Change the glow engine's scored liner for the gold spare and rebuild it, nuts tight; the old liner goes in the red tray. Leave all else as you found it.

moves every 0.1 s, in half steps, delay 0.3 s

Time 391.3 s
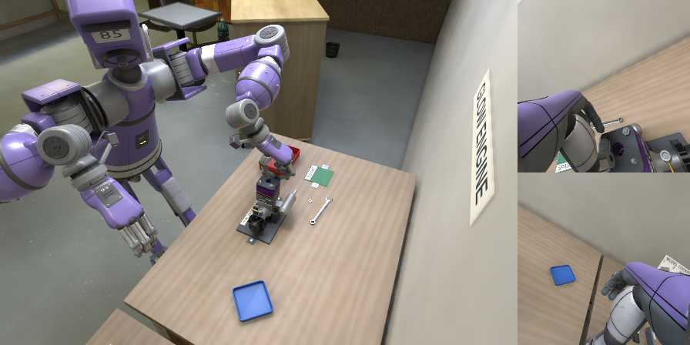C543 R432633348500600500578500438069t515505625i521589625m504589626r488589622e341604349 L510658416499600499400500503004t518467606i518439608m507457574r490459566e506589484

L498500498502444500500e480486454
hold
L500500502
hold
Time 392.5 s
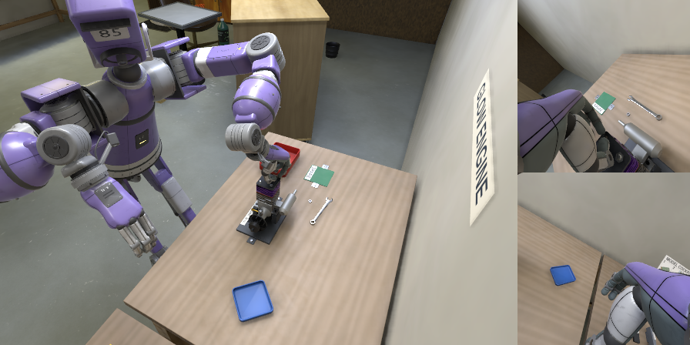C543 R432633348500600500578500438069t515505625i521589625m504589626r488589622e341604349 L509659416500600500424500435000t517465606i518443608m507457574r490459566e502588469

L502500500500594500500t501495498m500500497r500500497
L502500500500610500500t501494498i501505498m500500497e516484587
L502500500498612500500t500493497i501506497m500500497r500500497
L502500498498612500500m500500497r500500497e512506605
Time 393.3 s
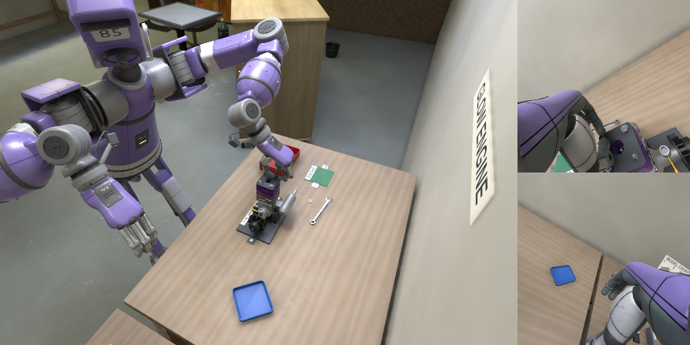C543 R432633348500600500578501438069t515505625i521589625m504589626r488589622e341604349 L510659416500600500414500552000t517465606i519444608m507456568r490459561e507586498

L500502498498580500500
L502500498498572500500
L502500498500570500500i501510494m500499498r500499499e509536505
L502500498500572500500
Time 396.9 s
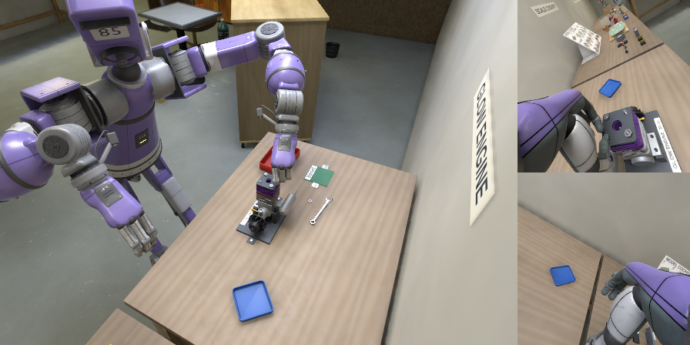C543 R432633348499600501578501438069t515505625i521589625m504589626r488589622e341605349 L510659415500600501500499600004t518467606i518438608m507457574r490460565e507591511

L502500500498420500500
L504498499498408500500
L500502500500394500500
L498498498500386498500e501480403
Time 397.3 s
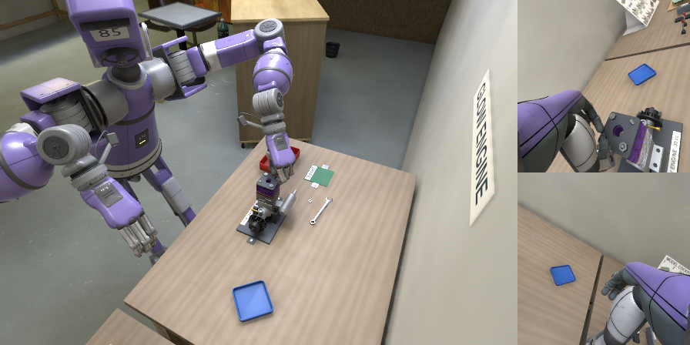C543 R432632348500600500578500438069t515505625i521589625m504589626r488589622e341604349 L510658416500600500449499586004t518467606i518438608m507457574r490460566e507591510

L496500501502384498500
L498498500502386500500
L498500500502384500500e484498393
L496504501502384500500e478498398
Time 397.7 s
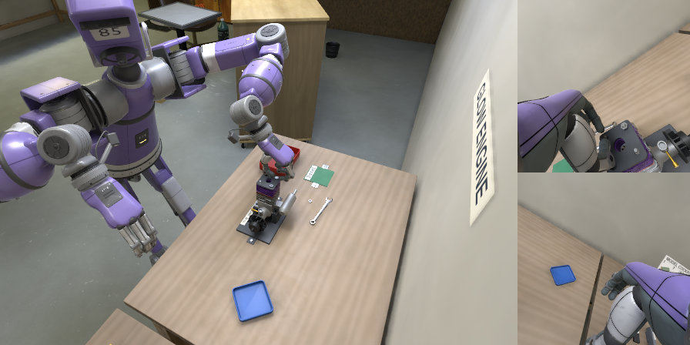C543 R432633348499600500578501438069t515505625i521589625m504589626r488589622e341604349 L510658416500600499403500524004t518467606i518438608m507457574r490460566e507589492

Re498498498 L496506499502388500500e472490409
L496504499502422500500e475488437
L498502498502466500500
L500498500
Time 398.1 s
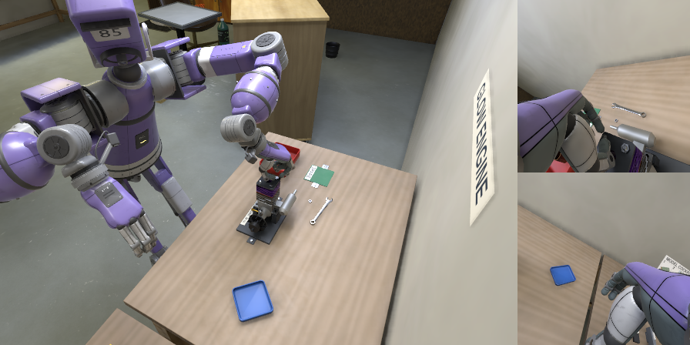C543 R432633348500600500578500438069t515505625i521589625m504589626r488589622e341604349 L509659416500600499421500439004t518467606i518438608m507457574r490460566e503589472

hold
Lt499499500i500502500
L500502502t499496500i500505500
L503502504500502502500i501505500
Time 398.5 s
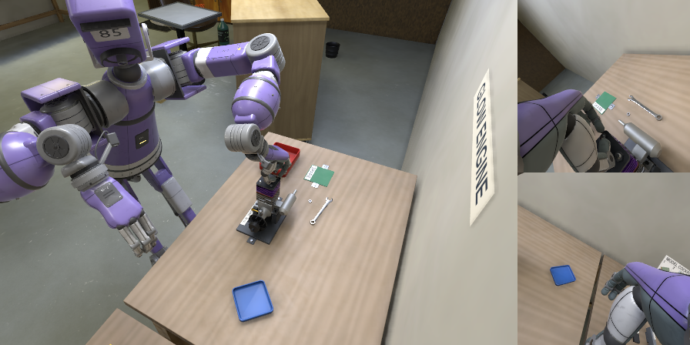C543 R432633348500600500578500438069t515505625i521589625m504589626r488589622e341604349 L509659416500600500426500433004t518467606i518438608m507457574r490460566e502588468

L502502502500504502500t500497500i501505500
L502500502500504500500t501502500i501505500
L502502502500514500500i500501499
L502502500498526500500t500497498i500504497m500500499r500500499
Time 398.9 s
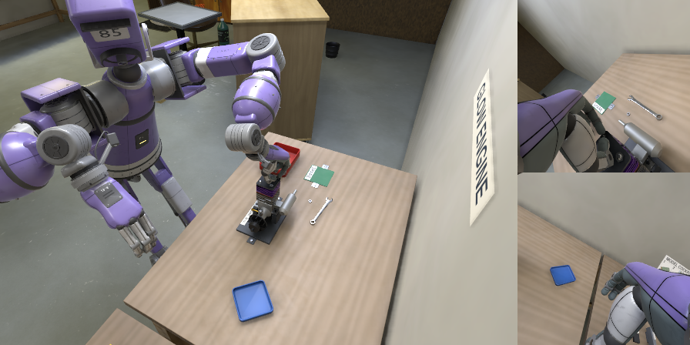C543 R432633348500600500578500438069t515505625i521589625m504589626r488589622e341604349 L509659416499600500425500434000t517465607i519443608m507457574r490460566e502588469

L502500500498556500500i500502498m500500497r500500497e507484535
L502500500500590500500t500495498i500504498
L502500500500610500500i501504498m500500497r500500497
L502500500500612500500t501494497i501505497m500500497r500500497e517496599
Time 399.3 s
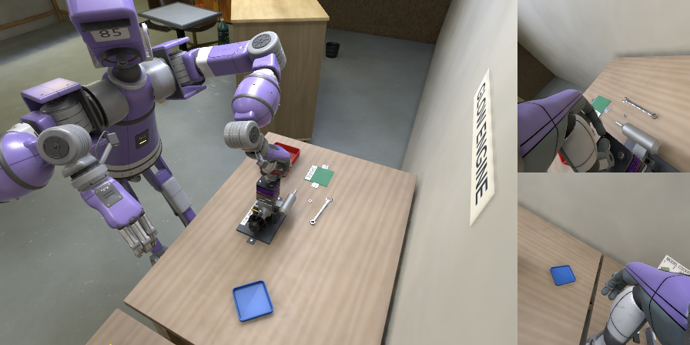C543 R432633348500600500578501438069t515505625i521589625m504589626r488589622e341604349 L510659416500600500408499460000t517466606i519445608m507457572r490460564e503586473

L502500500500612500500t500493497i501506497m500500497
L502500498500614500500i501507497m500500497r500499498e509510608
L502502498498614500500t500492496m500500497r500499498
L500502500498612502500i502508496r500499498e495506579
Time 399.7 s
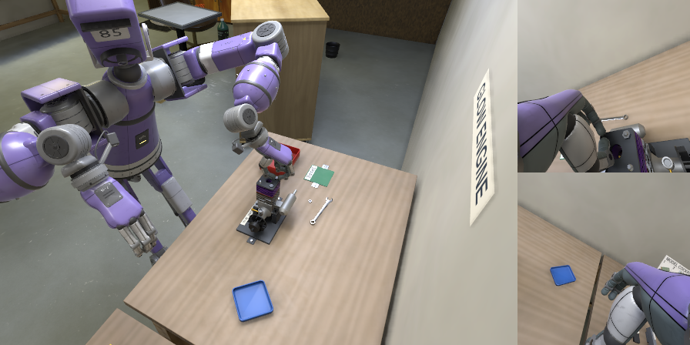C543 R432633348500600500578500438069t515505625i521589625m504589626r488589622e341604349 L510659416500600501404499529000t518465606i519445608m507456569r490460561e506586492

L500502500500600502500t501491495i502509495m500499498r500499498
L502502500500582500500
L500502500498572500500i501510494m500499498r500499498
L502502500498570500500e507536509
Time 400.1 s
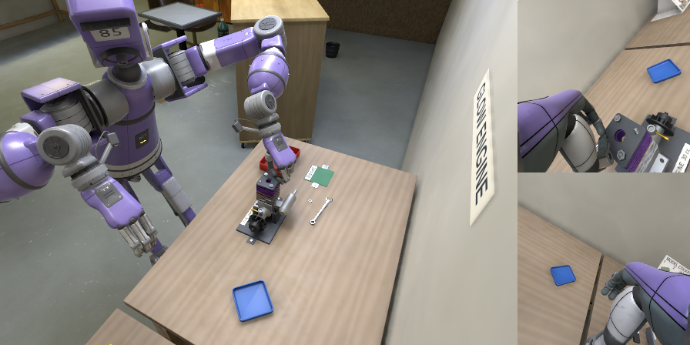C543 R432633348500600500578501438069t515505625i521589625m504589626r488589622e341604349 L510659415500600501455499589000t517464606i520444608m507456566r490458559e506587508

L502502498500570502500
L502500500500572502500
L500500500500580502500
L500500498500590500500
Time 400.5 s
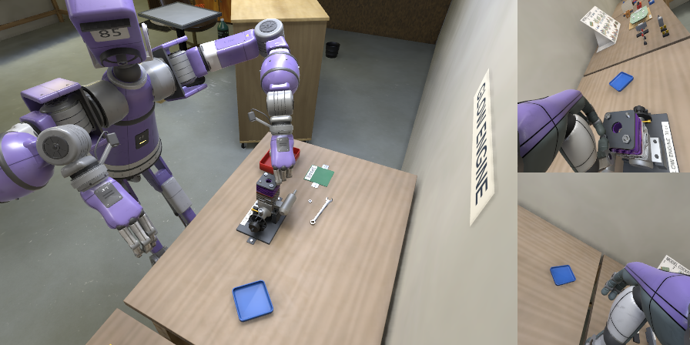C543 R432633348500600500578500438069t515505625i521589625m504589626r488589622e341604349 L510659415501600501504499600000t518465606i519444608m507455564r490457557e507593510

L500500498500602502500e510532428
L500502500500610502500
L498502500500612502500
L498502500500616502500e491514388
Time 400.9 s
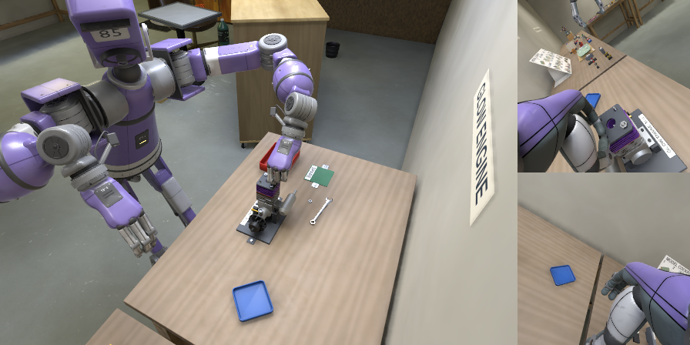C543 R432633348500600500578500438069t515505625i521589625m504589626r488589622e341604349 L510659415501600501564499577000t518465606i519444608m507455564r490457557e510601501

L498502500502614502500
L498500502502612500500
L498500502502596500500e475498419
L500500502502554500500
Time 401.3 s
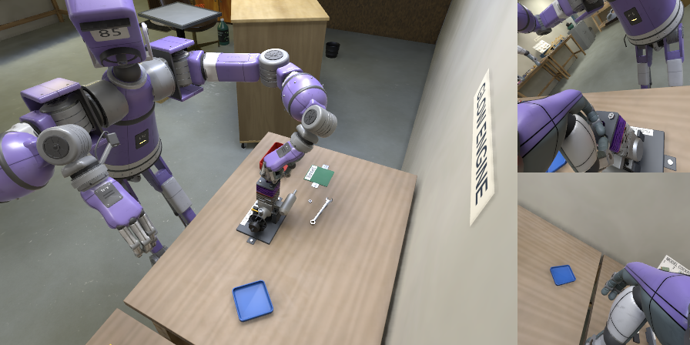C543 R432633348500600500578501438069t515505625i521589625m504589626r488589622e341604349 L509659415501600499600499506000t518464606i519444608m507455564r490457557e508605480

hold
hold
hold
L500500500
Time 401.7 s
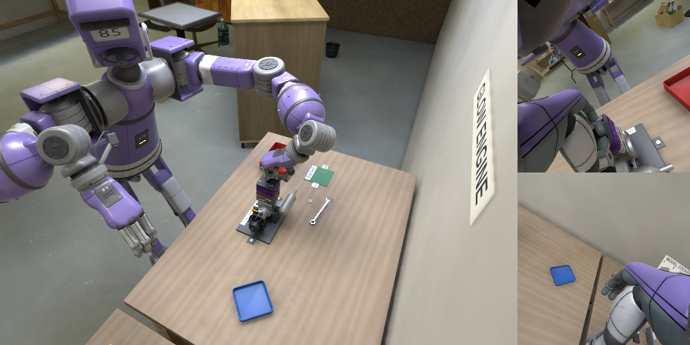C543 R432633348500600500578500438069t515505625i521589625m504589626r488589622e341604349 L509659415501600500592499462000t518465606i519444608m507455564r490457557e505604469

hold
Lt500493497i502509495m500500499r500500499
L502500500t500497499i501503498
L504500499500498502500t500501500i500499500m500500501r500500501
L504500499500488500500t500502500m500500501r500500501
L502500500500474500500t500503500i499498500
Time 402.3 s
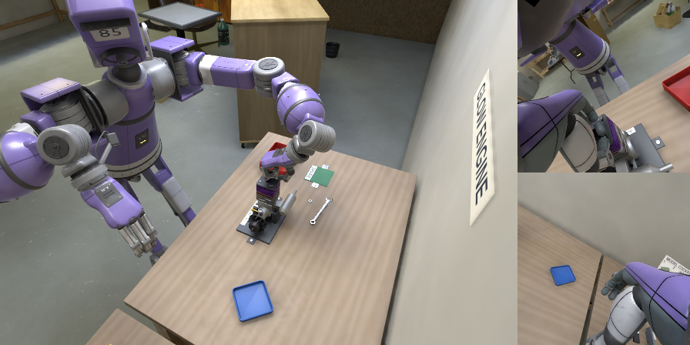C543 R432633348500600500578500438069t515505625i521589625m504589626r488589622e341604349 L509659415501600500592499462000t518465606i519444608m507455563r490457556e505604469

L502498500500442500500t500503500i499498500
L504496499500410500500i499498500e521496580
L504496501500390500500t500501500
L502498502498386500500t500499500e516488615
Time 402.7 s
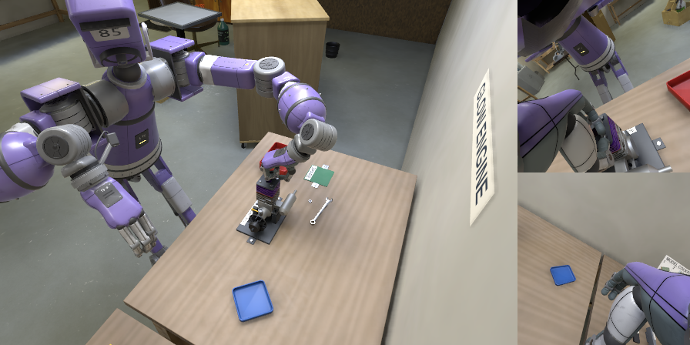C543 R432633348500600500578500438069t515505625i521589625m504589626r488589622e341604349 L509659415501600500597499475003t518466606i518442609m507455564r490457557e506605473

L502498502498384500500t500499500i500498499m500500501r500501501
L502498502498386502500m500501505r500502504e498476605
L500498502498392502500m499500506r500502506
L500498502498400500500m499500506r500501506e487456570
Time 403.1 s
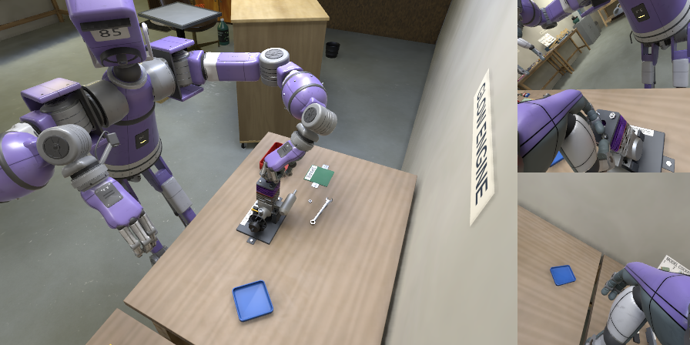C543 R432633348500600500578501438069t515505625i521589625m504589626r488589622e341604349 L510658415501600501586498550005t517467606i518440609m507455564r490457557e510603495

L500500502498412498500m500500505r500500505
L500500502498422500500i500501500m500500502r500500503e485448524
L498500502498428502500m500500502
L496498501500430502500m500500502e495480505
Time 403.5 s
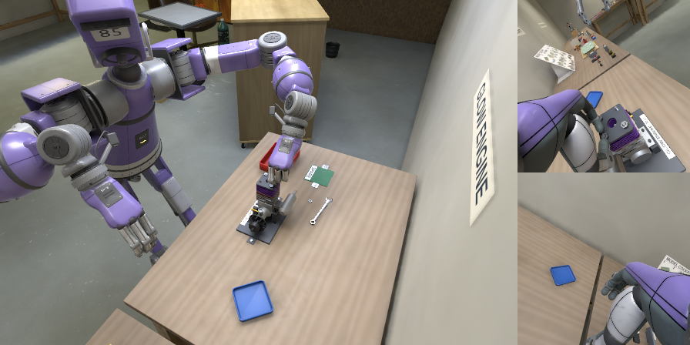C543 R432633348500600500578501438069t515505625i521589625m504589626r488589622e341604349 L510658415501600501528499596005t517467606i518438608m506456571r490460564e508594509

L498500500500428500500e503510504
L502500502500422498500e507524495
L502500502500416498500
L500498500500404500500
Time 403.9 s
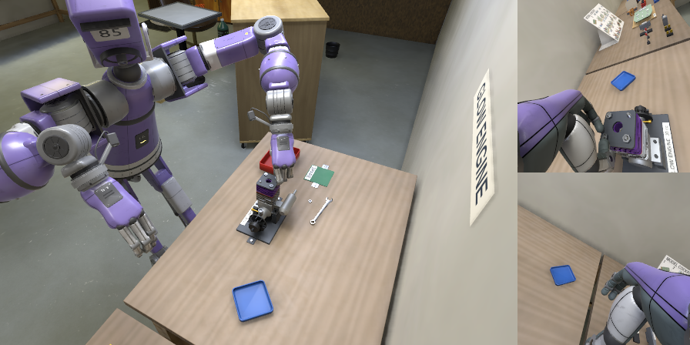C543 R432632348500600500578500438069t515505625i521589625m504589626r488589622e341604349 L510658416499600501477499597004t518467606i518439608m506456574r490460566e506590511

L498498498500390500500
L498500498500384498500e500482395
L498500498500382498500
L498500500502386500500e487494391
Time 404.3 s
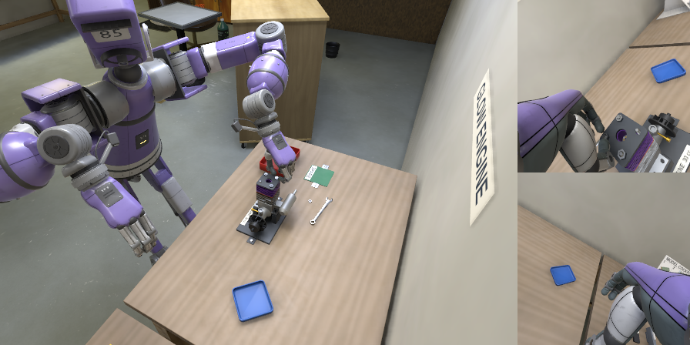C543 R432633348500600500578500438069t515505625i521589625m504589626r488589622e341605349 L510658416499600501417499555004t518467606i518439608m506456574r490460566e508591501

L496504501502384502500
L496504499502384500500e476498400
L496506501502400500500e473486417
L498502500502440500500
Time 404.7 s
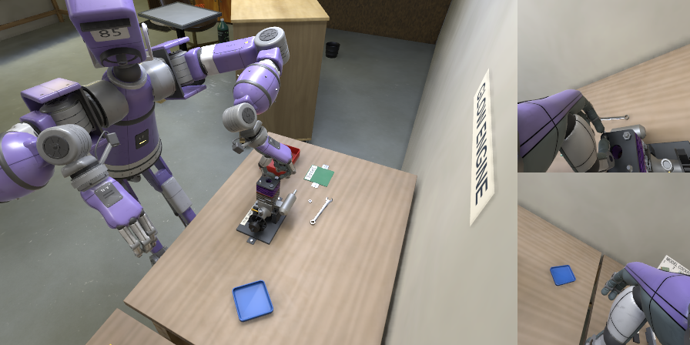C543 R432633348500600500578501438069t515505625i521589625m504589626r488589622e341604349 L510658416499600499403499474004t518467606i518439608m506456574r490460566e506590480

hold
hold
hold
Lt500497500i500504500
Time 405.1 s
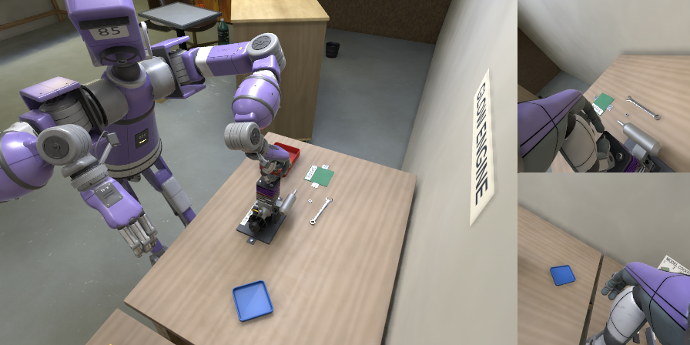C543 R432633348500600500578501438069t515505625i521589625m504589626r488589622e341604349 L509659416500600500425500433004t518467606i518439608m506456574r490460566e502588469

L502500500500502500500t500496500i501505500
Li501505500
L502500500500506500500t500502500i501505500
L502500500500516500500i500503500
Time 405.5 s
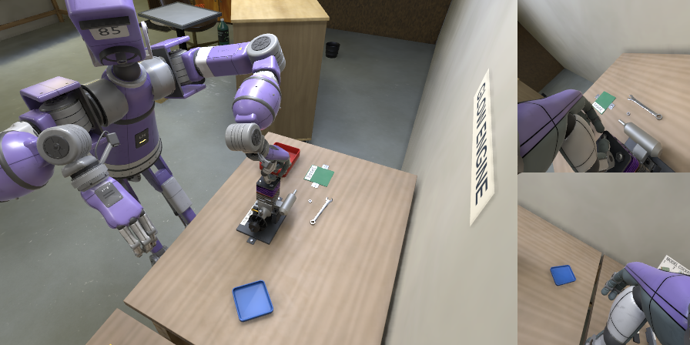C543 R432633348500600500578501438069t515505625i521589625m504589626r488589622e341604349 L509659416500600500425500434002t518465606i518441608m506456574r490460566e502588469

L502502500500532500500t500498499i500503498m500500499e502488518
L502502500500562500500t500497498i500503497m500500497r500500498
L502500500500590500500t501495499i501504498r500500497
L502500500500606500500t501495498m500500497e517490584
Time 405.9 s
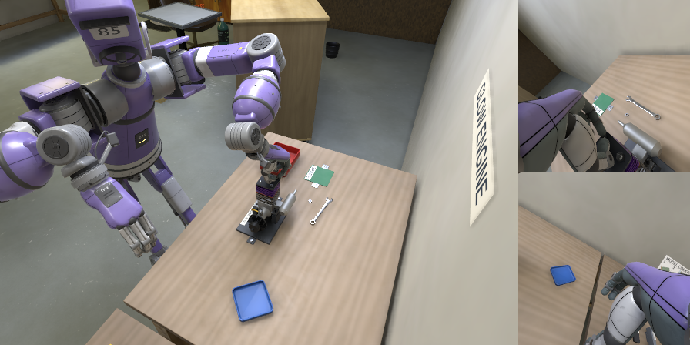C543 R432633348500600500578500438069t515505625i521589625m504589626r488589622e341604349 L510659416500600500420500440001t517466606i519445609m506456574r490460566e503587471

L502500500498610500500i501505498m500500497r500500497
L502502500498608500500t501493497i501506497m500500497r500500497e512502603
L502502500500606500500
L502502498500606500500t500492496i501507496m500500497r500499498e503516594
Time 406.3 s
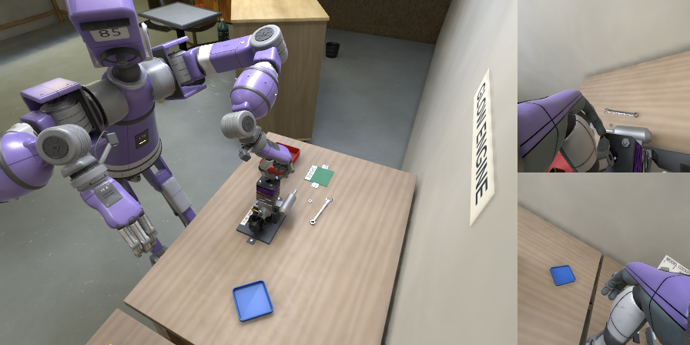C543 R432633348500600500578500438069t515505625i521589625m504589626r488589622e341604349 L510659416500600500400500502000t518466606i519445608m506456570r490460563e506586487

L502502498500606500500
L502502500500596502500t501491495i502509495m500500497r500499498e495508553
L502502500500580502500
L502502498498568500500t501490495m500499498r500499498
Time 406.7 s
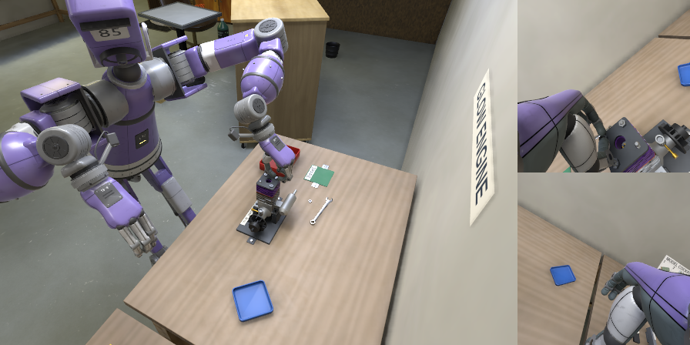C543 R432633348500600500578500438069t515505625i521589625m504589626r488589622e341604349 L510659415500600500431500572000t517465606i519445608m507456567r490459560e507588506

L502502498498542500500
hold
Lm500500499r500499499
hold
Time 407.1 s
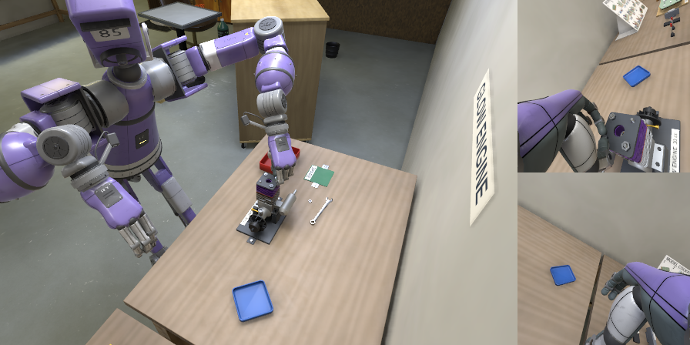C543 R432633348500600500578500438069t515505625i521589625m504589626r488589622e341604349 L510659415500600500480500598000t517465606i521445608m507455564r490458558e506590511

hold
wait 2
L500502500500520500500t502485492i500514491
L500502498500542500500i501514491m500500501r500501501
L500502498500552500500t503484491i501515490
